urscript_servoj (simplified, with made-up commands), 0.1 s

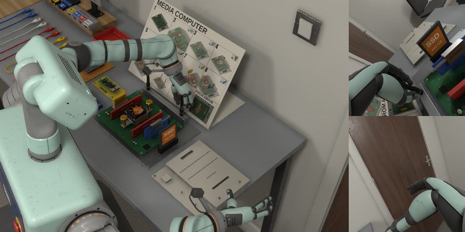R joints 1 14 -12 144 11 -72 111, 439 -176 258, 72 60 -34, 67 -73 12, 81, tips 13 -10 103, 18 89 104, 3 90 105. L joints 50 58 -46 64 130 -79 -50, 536 334 84, 0 2 -100, -27 96 2, 14, tips 13 -26 104, 18 -53 105, 3 -53 105. Torso joints 290. Base. Camera -85 -733 1306, 34 61 -72, 88 -48 1
right: servoj([0.0104, 0.2376, -0.2070, 2.5067, 0.1902, -1.2562, 1.9411])
right: rq_move(0)
right: set_thumb([0.013, -0.010, 0.103])
right: set_index([0.018, 0.089, 0.104])
right: set_middle([0.003, 0.090, 0.105])
left: servoj([0.8646, 1.0105, -0.8047, 1.1128, 2.2765, -1.3849, -0.8808])
left: rq_move(211)
left: set_thumb([0.013, -0.026, 0.104])
left: set_index([0.018, -0.053, 0.105])
left: set_middle([0.003, -0.053, 0.105])
set_torso([0.290])
set_base([0.000, 0.000, 0.0000])

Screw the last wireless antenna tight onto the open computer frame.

right: servoj([0.0126, 0.2373, -0.2055, 2.5057, 0.1919, -1.2583, 1.9414])
left: servoj([0.7897, 1.1503, -0.8704, 1.3987, 1.9615, -0.9484, -0.4036])
left: rq_move(208)
left: set_thumb([0.012, -0.026, 0.104])
left: set_index([0.018, -0.054, 0.105])
left: set_middle([0.003, -0.054, 0.105])
